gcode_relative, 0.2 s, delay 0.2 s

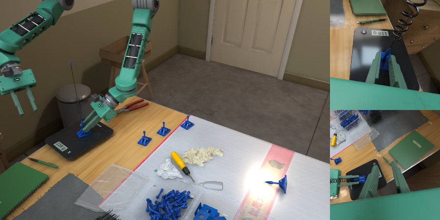R 393 -404 907, 67 12 -74, 19 -98 1, 32. L 358 -242 760, 10 -82 -57, -99 -12 0, 21. Base. Camera 1308 -334 1462, -75 35 -56, 42 91 0

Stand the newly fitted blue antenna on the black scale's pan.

T2 G91 G1 X0.0 Y0.0 Z0.0 A0.0 B0.0 C0.0 S44.8
